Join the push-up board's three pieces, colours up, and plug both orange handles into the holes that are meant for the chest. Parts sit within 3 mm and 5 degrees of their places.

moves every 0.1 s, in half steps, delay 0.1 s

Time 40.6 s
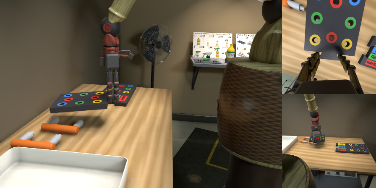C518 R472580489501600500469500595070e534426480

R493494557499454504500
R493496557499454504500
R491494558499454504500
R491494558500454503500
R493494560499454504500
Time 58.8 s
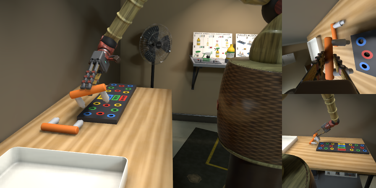C518 R450572486479556420522582553031e530456510

R539506559455518524500
R535512554459518524500
R525528534468516523500
R513538512476510519500
R504536498485506514500
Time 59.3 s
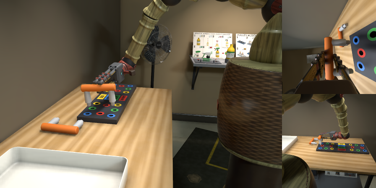C518 R459576500458516411506599514031e536481529

R501524496493504510500
R501510498496504505500
R504500498499502502500
hold
hold
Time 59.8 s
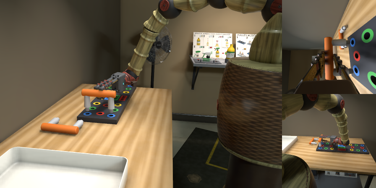C518 R459581500455508411500600509031e536487529

hold
hold
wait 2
R501498496
R500498493
hold
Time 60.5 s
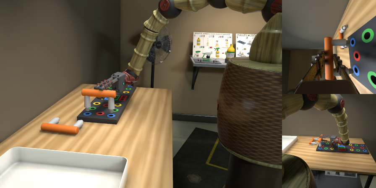C518 R459582500455508411501600509031e536487529

hold
hold
R503500500
R503504500
R503510500
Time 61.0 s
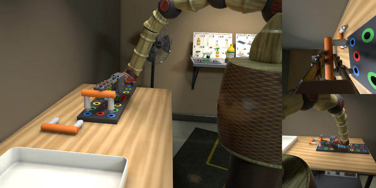C518 R459582500455508411501600509031e536488529

R501510498
R502510497
R502508497
R502508497
R501506498
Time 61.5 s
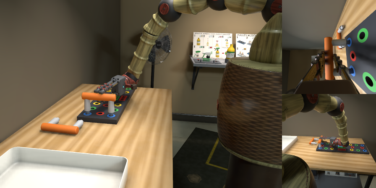C518 R459586500455508411500600509031e536491529

R501504498
hold
hold
hold
R502500497
R502506497
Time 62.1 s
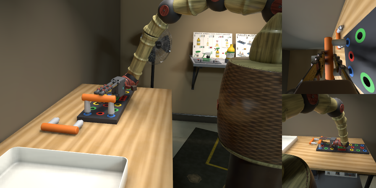C518 R459587500455508411501600509031e536493529

R501510498
R501510498
R504506498
R504504498502500501516
hold
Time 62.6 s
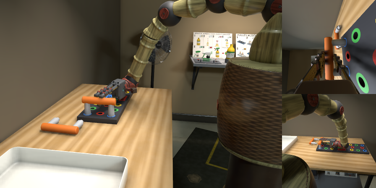C518 R459590500455508411500600509031e536496529

hold
hold
hold
hold
hold
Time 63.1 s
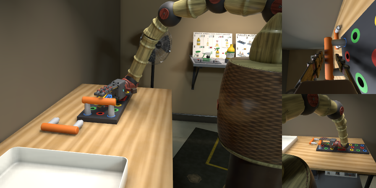C518 R459590500455508411500600509047e536496529

hold
hold
R501494498
hold
hold
R502498497
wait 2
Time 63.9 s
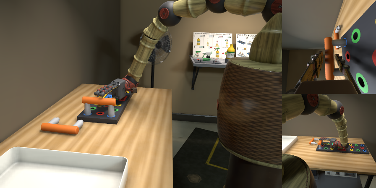C518 R459590500455508411500600509047e536496529

R507494510
R515492524
R525480544502500497500
R529466552506500492500
R520444543517500480500
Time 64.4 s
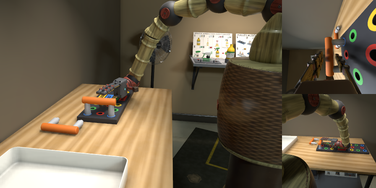C518 R461589504455509411501600510047e538494532

R511430518527498470500
R495424494541494468500
R483436472547490470500
R470450457552490474500
R461468448555488476500
